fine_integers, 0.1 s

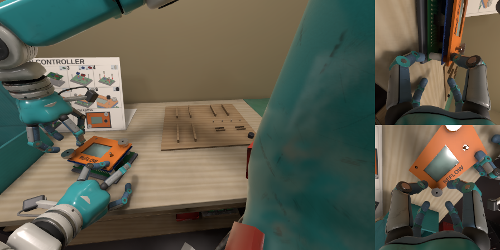R 521 -91 119, 6 2 -100, -34 94 0, 52, tips 0 -33 123, 33 0 123, 0 32 123, -32 0 123. L 386 -116 42, 45 -77 -46, 76 6 64, 66, tips 0 40 123, 40 0 123, 0 -40 123, -40 0 123. Base. Head -55 36. Camera 126 -71 343, 46 -66 -59, -82 -57 0
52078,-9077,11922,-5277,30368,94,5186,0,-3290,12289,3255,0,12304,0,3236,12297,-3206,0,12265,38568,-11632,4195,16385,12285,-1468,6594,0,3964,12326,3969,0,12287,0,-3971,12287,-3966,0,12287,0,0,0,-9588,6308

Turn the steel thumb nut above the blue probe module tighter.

53328,-7378,10474,-7131,30605,-134,5208,0,-3250,12363,3241,0,12308,0,3319,12359,-3144,0,12280,38396,-11450,3252,16520,12525,-1570,5082,0,2339,11942,4003,0,12291,0,-4003,12291,-3999,0,12291,-2,-1,1,-9584,6307
